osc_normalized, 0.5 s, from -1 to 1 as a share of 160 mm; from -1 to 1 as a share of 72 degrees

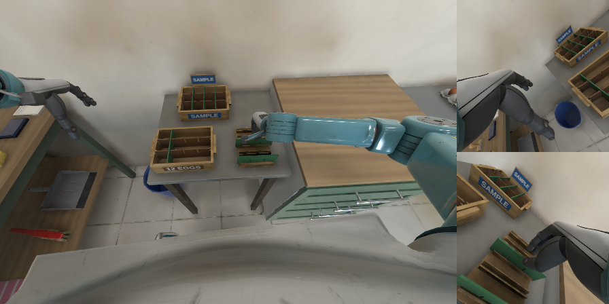R 476 -155 24, 9 0 -100, 99 -6 9, 16, tips 16 31 125, 21 63 125, 4 63 126. L 451 334 203, 0 0 -100, -100 0 0, 96, tips 15 12 123, 21 -106 124, 4 -106 125. Camera 116 -8 517, 51 -6 -86, -12 -99 0

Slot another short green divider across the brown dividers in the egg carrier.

[-0.004, 0.002, -0.142, -0.006, 0.000, -0.002, 0.90, 0.000, 0.039, 0.000, 0.000, -0.025, 0.000, 0.000, -0.041, 0.000, 0.000, 0.000, 0.000, 0.000, 0.000, 0.000, -1.00, 0.000, 0.000, 0.000, 0.000, 0.000, 0.000, 0.000, 0.000, 0.000]
